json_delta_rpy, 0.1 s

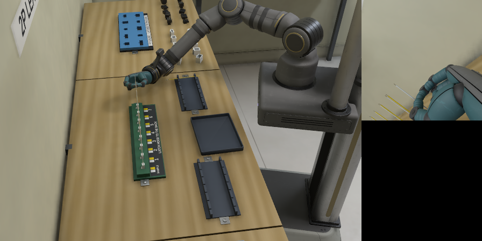R 573 201 907, -28 95 17, 96 29 -4, 0, tips 16 33 91, 17 42 92, 6 38 52. Base. Camera 259 1247 1647, 12 -77 -63, -99 -16 0

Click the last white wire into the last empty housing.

{"arm": {"position": {"x": -0.3, "y": -3.1, "z": 0.5}, "thumb": {"thumb_x": -0.1, "thumb_y": -1.2, "thumb_z": 0.1}, "index": {"index_x": 0.0, "index_y": 1.1, "index_z": 0.1}}}
